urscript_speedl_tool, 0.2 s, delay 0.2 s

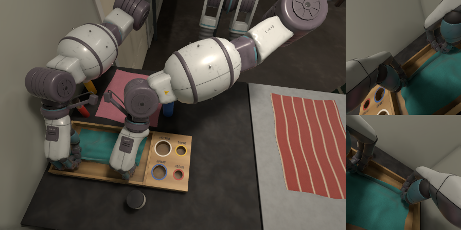R -295 595 176, 0 100 0, -17 0 -99, 0, tips 22 61 150, 30 78 153, 5 71 154. L -118 590 149, 0 100 0, 27 0 96, 0, tips 23 -54 151, 30 -70 155, 6 -65 153. Base. Camera 625, 3 87 49, 100 -4 0

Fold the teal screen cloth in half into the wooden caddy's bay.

speedl(in_tool([-0.002, -0.036, 0.008, 0.00, 0.00, 0.00]), a=5) # right
rq_move(255) # right
set_thumb([0.000, 0.000, 0.000]) # right
set_index([0.000, 0.000, 0.000]) # right
set_middle([0.000, 0.000, 0.000]) # right
speedl(in_tool([0.009, 0.038, 0.004, 0.00, 0.00, 0.00]), a=5) # left
rq_move(255) # left
set_thumb([0.000, 0.000, 0.000]) # left
set_index([0.000, 0.000, 0.000]) # left
set_middle([0.000, 0.000, 0.000]) # left
set_base([0.000, 0.000, 0.00])
